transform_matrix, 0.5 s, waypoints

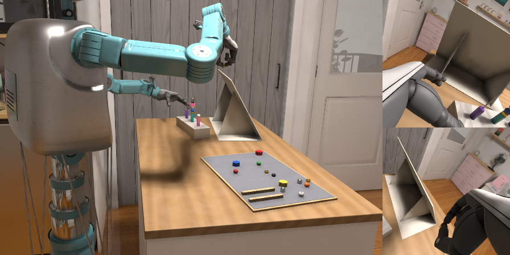R 564 -219 323, 0 17 -99, 100 2 0, 2, tips 18 34 106, 19 57 108, 7 44 66. L 635 193 94, -8 -92 -37, -99 4 12, 96, tips 15 12 123, 21 -106 124, 4 -106 125. Base. Camera -360 -1256 463, 57 77 -27, 81 -59 2
right matrix: -0.016 1.000 -0.004 0.564 0.986 0.016 0.166 -0.219 0.166 -0.001 -0.986 0.323; gripper: 0.002; thumb: 0.018 0.034 0.106; index: 0.019 0.057 0.108; middle: 0.007 0.044 0.066
left matrix: 0.097 -0.992 -0.084 0.635 -0.379 0.042 -0.925 0.193 0.920 0.121 -0.372 0.094; gripper: 0.096; thumb: 0.015 0.012 0.123; index: 0.021 -0.106 0.124; middle: 0.004 -0.106 0.125
base: 0.000 0.000 0.000

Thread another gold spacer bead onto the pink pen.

right matrix: 0.172 0.985 0.030 0.575 0.971 -0.174 0.165 -0.102 0.167 0.001 -0.986 0.313; gripper: 0.000; thumb: 0.018 0.038 0.104; index: 0.020 0.051 0.106; middle: 0.007 0.045 0.063
left matrix: 0.093 -0.993 -0.079 0.635 -0.380 0.038 -0.924 0.194 0.920 0.116 -0.374 0.094
base: -0.001 0.000 0.000
